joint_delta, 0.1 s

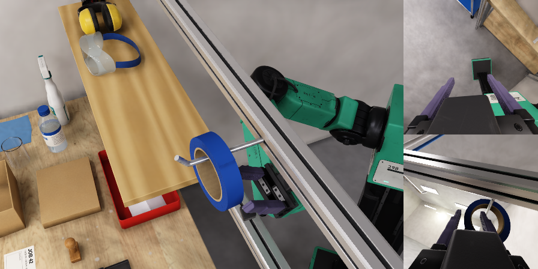R joints -29 121 28 104 -29 -71 104, 562 -325 218, 66 -29 69, -62 -74 28, 45. L joints 168 23 -134 70 153 -115 33, 387 198 105, 0 0 -100, 0 -100 0, 80. Torso joints 857. Camera 911 -218 686, -64 -30 -70, -39 92 -4

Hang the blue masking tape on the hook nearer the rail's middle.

R560411473617480510437500 L502501500502501500501500
